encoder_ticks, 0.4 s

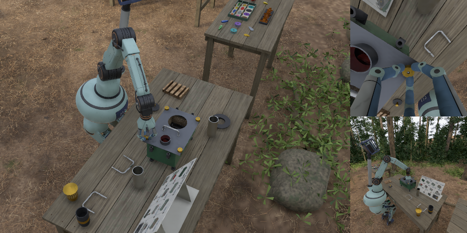R joints 37 15 102 8 53 134, 365 -283 191, 1 -1 -100, -100 -7 -1, 21, tips 0 -18 146, 16 6 146, -16 13 146. Torso joints 167. Base. Camera 955 -1328 1575, -27 65 -71, 90 42 5
2474,2222,3214,2142,2649,3573,21,0,-18,146,16,6,146,-16,13,146,167,0,0,2048

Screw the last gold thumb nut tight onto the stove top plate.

2473,2221,3213,2142,2651,3579,27,0,-22,146,20,8,146,-20,15,146,167,0,0,2048
